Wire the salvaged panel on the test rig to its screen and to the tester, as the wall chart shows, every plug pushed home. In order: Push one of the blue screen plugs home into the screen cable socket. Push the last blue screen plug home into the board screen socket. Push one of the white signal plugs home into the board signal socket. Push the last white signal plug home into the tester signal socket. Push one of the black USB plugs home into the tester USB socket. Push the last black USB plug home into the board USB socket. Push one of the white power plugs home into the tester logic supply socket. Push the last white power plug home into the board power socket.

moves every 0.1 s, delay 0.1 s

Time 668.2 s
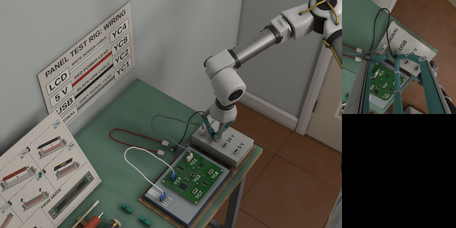C551 R535841497496599517582512444009t500479702i503496697m495496697e608738530

R501499498503501501500
hold
hold
hold
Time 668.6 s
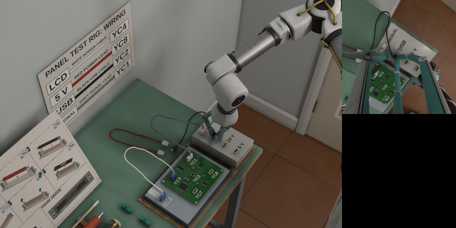C551 R535841497496598519581514444009t500479702i503496697m495496697e607738530

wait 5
R500498499498500499500
R500498499497500499500
R500499499497500499500
R500501499498500499500
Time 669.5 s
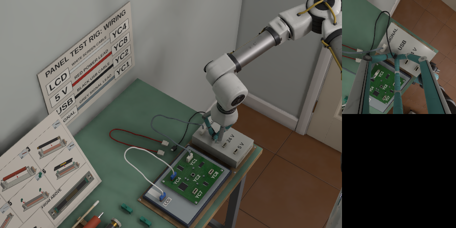C551 R535840497497598517582513444009t500479702i503496697m495496697e608738530

hold
R500501498
R501501498
R501501498
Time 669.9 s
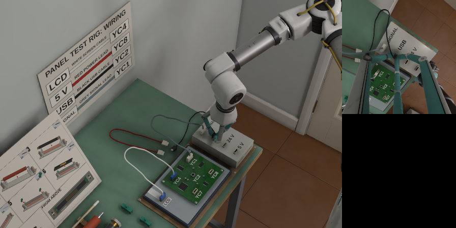C551 R535841497497599516582511443009t500479702i503496697m495496697e607739530

hold
hold
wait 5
R501501499
R501502499
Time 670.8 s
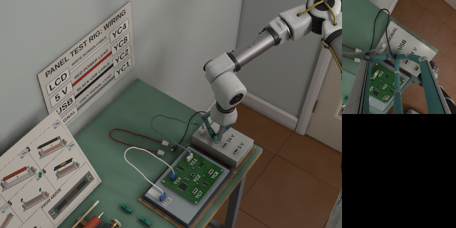C551 R535841497497599516582512443009t500479702i503496697m495495697e607739530

R501503499
R500504498
R500505499
R500507499
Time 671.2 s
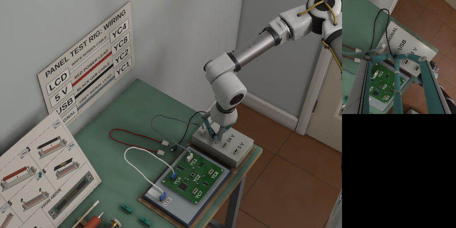C551 R535841497497599516582512443010t500479702i504496697m495495696e607739530

R500508499
R500509499
R500510499
R500510499
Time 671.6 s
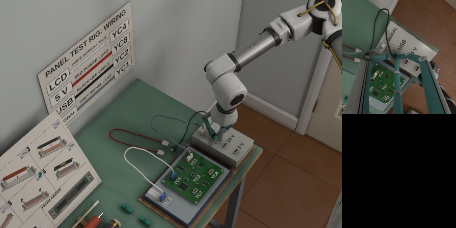C551 R535842497497599516581512443011t500478702i504495697m496495696e607739530

R500510499
R500499499t500517496i494508499m505509501
Rt500526493i490514498m507514502
Rt500528491i491512498
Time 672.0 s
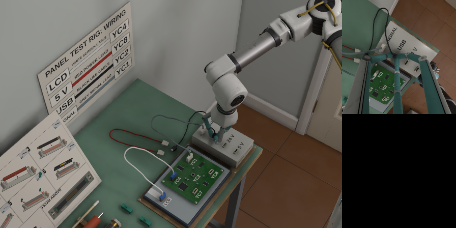C551 R535842498496599517581513443007t500480702i505498697m497498696e607739530

Rt500528490i494500498m505500499
Rt500524491i496491498m505491497
Rt500521493i495483496
Rt500519494i491473492m506489495
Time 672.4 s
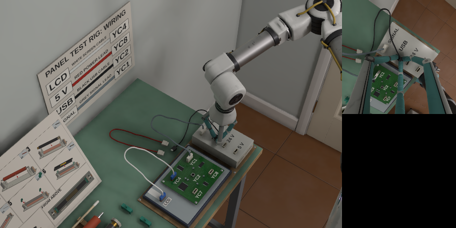C551 R534842498496599516581512443008t500492698i504512699m495509700e607739530

Rt500516496i487469489m511483492
Rt500516497i486469487m513479490
Rt500519495i486469486m515479488
Rt500526491i484474486m518482488
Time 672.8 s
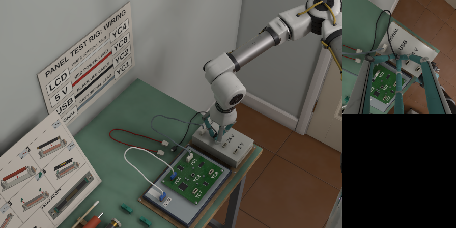C551 R535842498497599516582512443005t500482703i505498697m496499697e607739530

hold
hold
Rt500510496i493506500m502504501
Rt500516493i487511498m502507501
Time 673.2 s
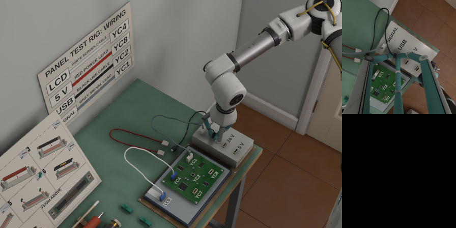C551 R535842497497599516582512443009t500479704i507494696m499497695e607739530

Rt500519492i483514497m502505501
Rt500523491i491503498m503499499
Rt500524491i495495498
Rt500519494i499490499m509491496
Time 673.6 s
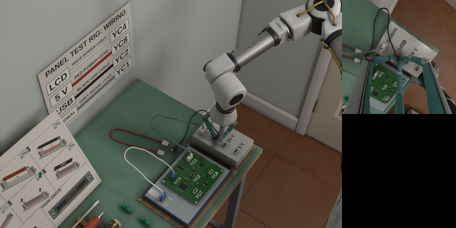C551 R535842497497599516582511443008t500492698i501511698m492508700e607739530

Rt500515496i499487497m513486493
Rt500513496i504481499m506489498
Rt500511494i505478499m508483497
Rt500512493i504478500m508480497
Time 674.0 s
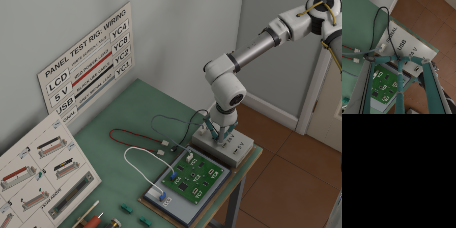C551 R535842497497599516582511443006t500491699i504508699m494508700e607739530

Rt500511493i502477499m506477496
Rt500514492i500478497m503476495
Rt500519491i497481495m499477494
Rt500526489i494486493m494480493
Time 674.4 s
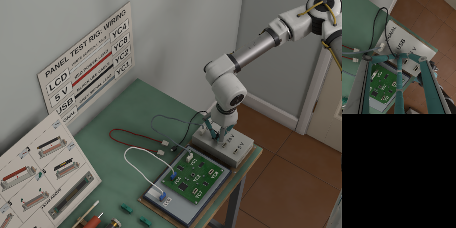C551 R536842497498599516582511443005t500484698i509499701m499502700e607739530

hold
hold
Rt500510499i498505500m498503502
Rt500516498i500506501m499505504
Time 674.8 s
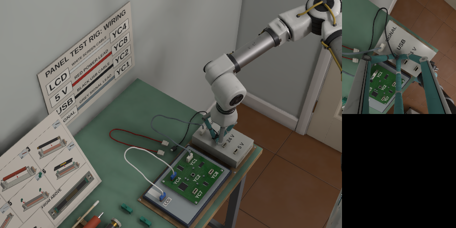C551 R536843497498599516582511443005t500484698i505501699m494501698e607739530

Rt500516499i501506502m500506505
Rt500518496i502499501m501501503
Rt500515495i503491500m502492500
Rt500511494i502482498m503484496
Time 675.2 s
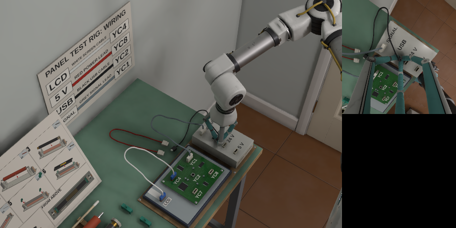C551 R535842497497599516582511443009t500495699i506513701m494512703e607739530

hold
Rt500497499i498492498m500491496
Rt500499498i496491496m497489495
Rt500501497i494488494m494486495
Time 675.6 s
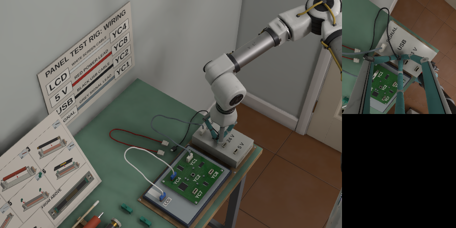C551 R535842497497599516582511443007t500488699i507506701m495507701e607739530

Rt500506495i494487494m496485494
Rt500514494i496488496m498487496
R499498499t500521493i498490498m502491499
Rt500521495i502491502m506496503
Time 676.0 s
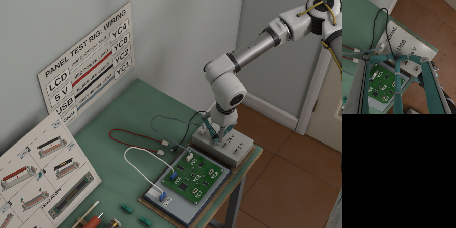C551 R535842497497599516582511443007t500483697i502502697m490498696e607739530

hold
R501498498
R501497498
R501495499
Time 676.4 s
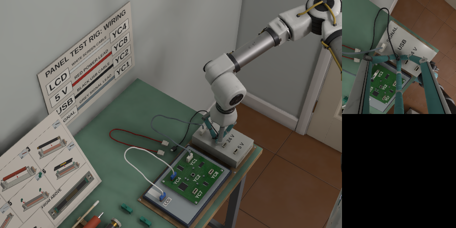C551 R535842497497599516582511443006t500488698i505505701m493504702e607739530

R501494498
hold
hold
hold
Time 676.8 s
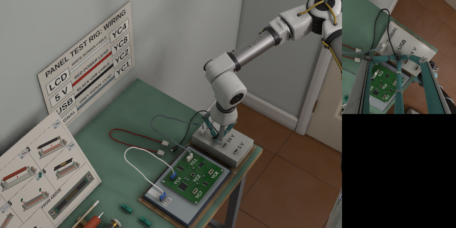C551 R535841497497599516582511443006t500488698i505505701m493504702e608739530

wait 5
R500499499
R499498501499500497500
R497498502497499494500
R495498503495499491500
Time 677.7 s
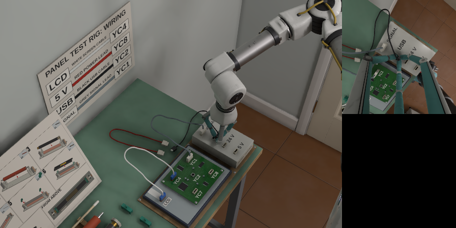C551 R535840497500599515582509443006t500488698i505505701m493504702e607739530

R494498503494499490500
R493497503494499490500
R494497502494499490500
R495498501496500493500
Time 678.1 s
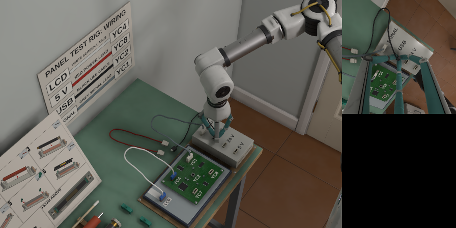C551 R534840498510599508583496444006t500488698i505505701m493504702e602740529

hold
hold
hold
hold
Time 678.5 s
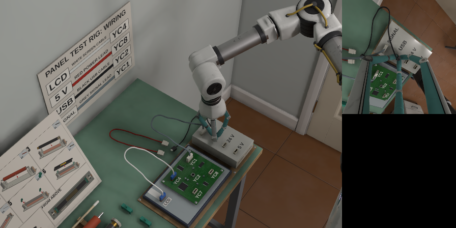C551 R533840499514599506582492444006t500488698i505505701m493504702e600740528

hold
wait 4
R502499500496498503500
R503500501492497505500
R503501501492497506500
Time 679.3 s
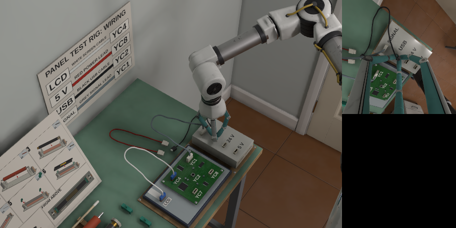C551 R533840499513599505583492445006t500488698i505505701m493504702e603741529

R503502501494498504500
hold
R502501499
hold
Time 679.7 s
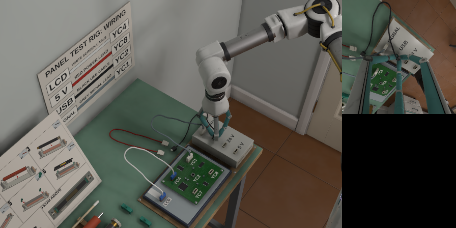C551 R534841499508600498585492447006t500488698i505505701m493504702e607743530

R503500498500500499500
R501500497501501496500i500498497m502498496
R498501497501501492500i500497495m501498495
R495501497501502488500i501496495m499497495
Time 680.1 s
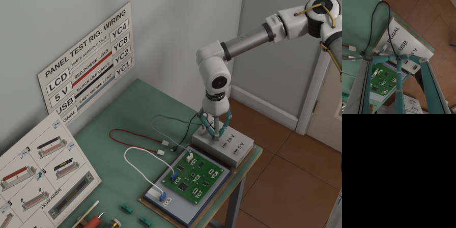C551 R534841499510599498584491447007t500490697i506507701m494507701e605743530

R493500498501502487500i499488495m501489495
R495500499501501489500i498483497m502483496
Ri497478498m504478497
hold
